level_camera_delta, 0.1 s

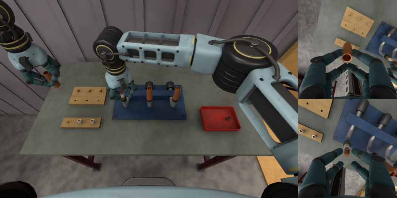R -98 449 316, 0 100 0, 90 0 43, 19, tips 19 -18 131, 19 17 131, -19 17 131, -19 -18 131. L -333 368 316, 0 100 0, 92 0 38, 16, tips 19 15 130, 19 -17 130, -19 -4 127, -19 5 127. Base. Head 0 57. Camera 631, 0 84 55, 100 0 0

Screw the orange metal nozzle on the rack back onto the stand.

R509501509500420500499t500500500i500500500m500499499r500500500 L500500500500500500486t500472485i500545464m500530475r500470476 B500500500
